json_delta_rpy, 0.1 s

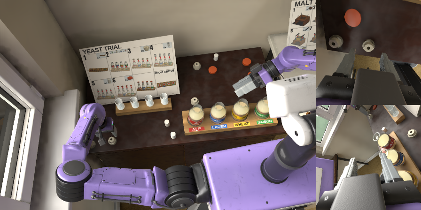R 414 -49 249, -15 88 -44, 75 -19 -63, 56. L 413 510 83, 0 0 -100, -10 -100 0, 58. Base. Camera -92 247 1193, 47 2 -88, -16 -98 -11

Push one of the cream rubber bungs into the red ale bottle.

{"right": {"position": {"x": 3.3, "y": 13.8, "z": 5.8}, "rotation": {"roll": 4.9, "pitch": 2.6, "yaw": -2.4}}, "left": {"position": {"x": 0.0, "y": -0.4, "z": -0.8}}}
